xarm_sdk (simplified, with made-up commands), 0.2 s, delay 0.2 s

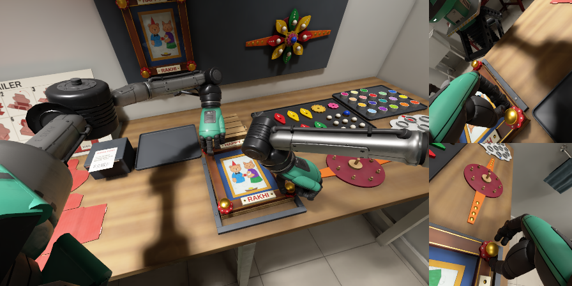R 460 28 59, 1 0 -100, 48 -88 0, 31, tips 15 24 124, 24 70 125, 6 70 125, -10 40 66, -21 39 59. L 491 299 59, 0 0 -100, 89 46 0, 0, tips 12 -44 122, 23 -49 125, 6 -55 125, -10 -42 60, -22 -40 54. Base. Head 30 35. Camera 141 43 479, 62 41 -67, 49 -87 -8
right.set_servo_cartesian([459.7, 27.8, 58.6, 179.8, -0.4, 28.4])
right.set_gripper_position(276)
right.move_thumb(14.9, 23.7, 124.4)
right.move_index(23.8, 69.8, 125.2)
right.move_middle(5.9, 70.0, 125.0)
right.move_ring(-9.8, 39.9, 65.9)
right.move_little(-21.2, 38.7, 59.4)
left.set_servo_cartesian([491.1, 299.0, 59.5, 180.0, 0.2, 117.5])
left.set_gripper_position(0)
left.move_thumb(12.4, -44.5, 121.6)
left.move_index(23.3, -49.0, 124.8)
left.move_middle(6.2, -55.1, 125.3)
left.move_ring(-10.1, -41.6, 60.2)
left.move_little(-21.9, -40.5, 54.3)
base.move(0.0, 0.0, 0.0)
head.move(29.9, 34.9)

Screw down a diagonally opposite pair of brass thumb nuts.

right.set_servo_cartesian([468.5, 36.3, 58.3, 180.0, 0.0, 31.0])
right.set_gripper_position(164)
right.move_thumb(15.0, 30.4, 124.4)
right.move_index(23.8, 62.4, 125.2)
right.move_middle(5.9, 63.6, 125.0)
right.move_ring(-9.9, 40.0, 65.6)
right.move_little(-20.7, 38.7, 59.6)
left.set_servo_cartesian([491.5, 299.6, 59.3, 179.9, 0.2, 117.6])
left.move_thumb(15.3, -42.9, 123.4)
left.move_index(23.3, -48.0, 124.8)
left.move_middle(6.1, -53.0, 124.2)
left.move_ring(-10.4, -41.9, 59.9)
left.move_little(-21.5, -40.5, 54.3)
base.move(0.1, 0.0, 0.0)
head.move(29.9, 34.8)
